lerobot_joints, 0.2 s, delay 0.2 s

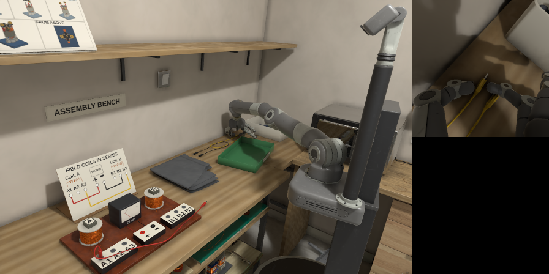R joints 43 81 30 23 148 -71 -32, 714 -595 7, 11 -46 -88, -89 -44 11, 23, tips 0 -24 156, 30 125 157, 0 23 160, -30 125 157. Torso joints 657. Base. Camera -45 1245 743, 45 -82 -36, -87 -50 5
{"j1.pos": 42.6, "j2.pos": 80.9, "j3.pos": 29.6, "j4.pos": 22.6, "j5.pos": 147.8, "j6.pos": -71.2, "j7.pos": -31.9, "grip.pos": 15, "thumb_x.pos": 0.0, "thumb_y.pos": -23.9, "thumb_z.pos": 156.3, "index_x.pos": 30.3, "index_y.pos": 124.6, "index_z.pos": 156.8, "middle_x.pos": 0.0, "middle_y.pos": 22.5, "middle_z.pos": 160.0, "ring_x.pos": -30.3, "ring_y.pos": 124.5, "ring_z.pos": 157.0, "t1.pos": 656.7, "forward.pos": 0.0, "left.pos": 0.0, "turn_left.pos": 0.0}

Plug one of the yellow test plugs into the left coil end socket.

{"j1.pos": 42.1, "j2.pos": 82.1, "j3.pos": 29.5, "j4.pos": 21.0, "j5.pos": 147.8, "j6.pos": -71.9, "j7.pos": -32.3, "grip.pos": 7, "thumb_x.pos": 0.0, "thumb_y.pos": -19.2, "thumb_z.pos": 157.4, "index_x.pos": 30.3, "index_y.pos": 124.7, "index_z.pos": 156.7, "middle_x.pos": 0.0, "middle_y.pos": 14.2, "middle_z.pos": 160.0, "ring_x.pos": -30.3, "ring_y.pos": 124.9, "ring_z.pos": 157.1, "t1.pos": 656.3, "forward.pos": 0.0, "left.pos": 0.0, "turn_left.pos": 0.0}
